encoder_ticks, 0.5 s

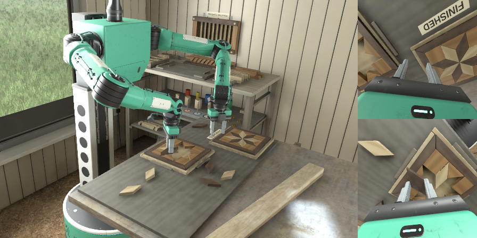R joints 82 27 -113 112 72 -68 41, 455 -76 807, 0 0 -100, -74 67 0, 37. L joints 80 42 -107 102 77 -69 24, 550 208 817, 0 0 -100, 64 77 0, 50. Torso joints 661. Base. Camera 1193 -1166 1511, -50 78 -39, 83 56 5
2979,2357,759,3317,2869,1271,2518,37,2963,2529,832,3209,2928,1264,2316,50,661,0,0,2048

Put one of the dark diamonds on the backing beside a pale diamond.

2944,2301,757,3312,2831,1266,2617,31,2964,2529,833,3210,2928,1262,2318,50,660,0,0,2048
